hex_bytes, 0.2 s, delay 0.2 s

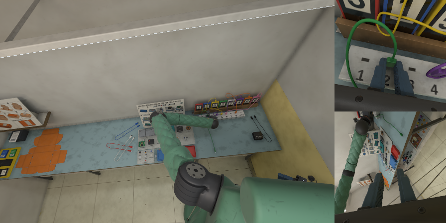R 580 1129 154, -72 43 55, 27 90 -35, 24. L 233 1363 733, -6 69 72, 100 1 7, 15. Base. Camera 1422, -10 85 51, 99 11 0

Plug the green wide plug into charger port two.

800800800800800800C768027FC7FF800800800BEF800800800
